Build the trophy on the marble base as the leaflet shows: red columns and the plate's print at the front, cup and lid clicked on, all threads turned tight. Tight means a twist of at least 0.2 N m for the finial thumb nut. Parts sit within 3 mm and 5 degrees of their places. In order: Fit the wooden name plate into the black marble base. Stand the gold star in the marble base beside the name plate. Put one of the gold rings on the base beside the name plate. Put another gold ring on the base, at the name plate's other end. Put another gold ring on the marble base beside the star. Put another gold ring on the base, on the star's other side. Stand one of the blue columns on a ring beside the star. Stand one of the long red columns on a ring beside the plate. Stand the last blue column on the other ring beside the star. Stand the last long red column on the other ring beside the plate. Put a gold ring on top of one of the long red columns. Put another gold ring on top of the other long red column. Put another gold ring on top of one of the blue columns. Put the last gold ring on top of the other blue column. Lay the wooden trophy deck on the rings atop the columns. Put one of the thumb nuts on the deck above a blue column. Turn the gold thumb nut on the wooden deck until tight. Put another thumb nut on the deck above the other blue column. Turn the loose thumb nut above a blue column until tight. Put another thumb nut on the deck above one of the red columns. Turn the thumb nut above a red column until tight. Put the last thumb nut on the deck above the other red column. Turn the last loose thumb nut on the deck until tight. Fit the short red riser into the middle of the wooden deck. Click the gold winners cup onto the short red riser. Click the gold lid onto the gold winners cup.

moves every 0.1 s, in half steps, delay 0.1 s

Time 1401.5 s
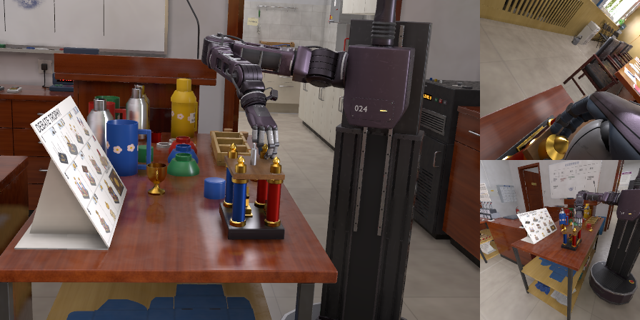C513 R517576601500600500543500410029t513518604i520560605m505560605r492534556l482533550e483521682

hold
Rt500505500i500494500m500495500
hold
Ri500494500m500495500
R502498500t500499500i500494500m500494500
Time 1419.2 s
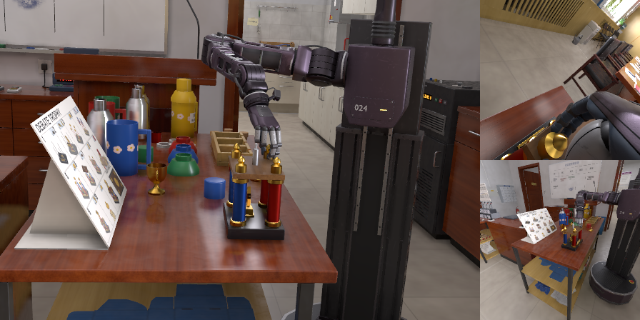C513 R519576600500600500543500410030t513518604i520560605m505560605r492534555l482533550e483520681

hold
Rt500504500i500495500m500496500
hold
Rt500504500i500495500m500495500
Rt499498500i500495500m500496500
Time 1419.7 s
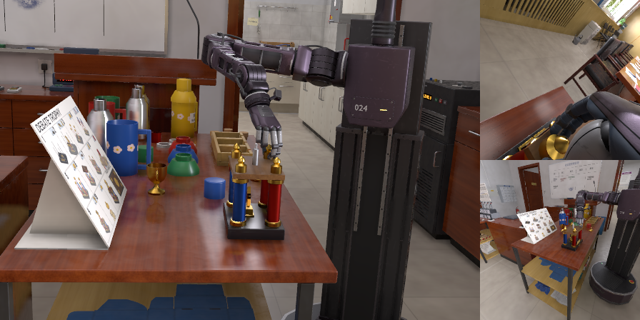C513 R519576600500600500543500410025t513520604i520556605m505557605r492534555l482533550e483520680

Ri500495500m500496500
Ri500497500m500495500
Ri500501500m500495500
Rt500506499i499497499m500498499
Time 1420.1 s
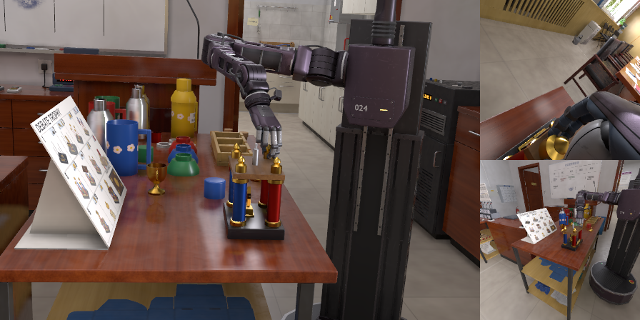C513 R520576600500600500543500410022t512518604i520552606m505553605r492534555l482533550e483520680

Rt501517496i498491497m500494496r500500498l500500499
Rt503527492i498486495m499489494l500500498
R502500500500506500500t502521494i498488496m499490496r500500497
R502498500500532500500t502519494i498489496m500491496l500500498
R502500500500560500500m500491496r500500498l500500498
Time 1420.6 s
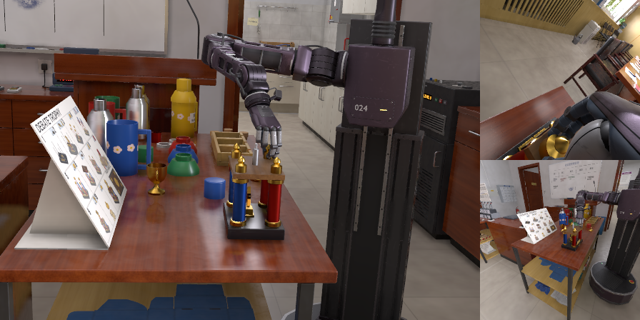C513 R520576600500600500543500410018t512521604i520551605m505552605r492534554l482533548e483520680

R500500498498574500500r500500498
R500500498498578502500r500500498l501501498
R498500498500580500500t507519494m499488494r500500498e504486456
R498498498500582500500t509522493i498490496m499485493r500500498l500500498
